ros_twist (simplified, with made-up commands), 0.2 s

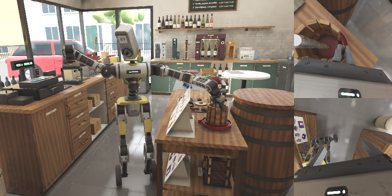R 302 -453 376, 0 0 -100, 0 -100 0, 110. L 542 577 155, -7 52 -85, 99 14 0, 11. Base. Camera 1791 -193 645, -94 17 -28, 18 98 -2

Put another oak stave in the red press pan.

right_twist: {linear: {x: 0.000, y: 0.000, z: 0.000}, angular: {x: 0.00, y: 0.00, z: 0.00}}
right_gripper: {position: 0.110}
left_twist: {linear: {x: 0.002, y: -0.001, z: 0.000}, angular: {x: 0.01, y: 0.01, z: -0.01}}
left_gripper: {position: 0.021}
cmd_vel: {linear: {x: 0.000, y: 0.000}, angular: {z: 0.00}}
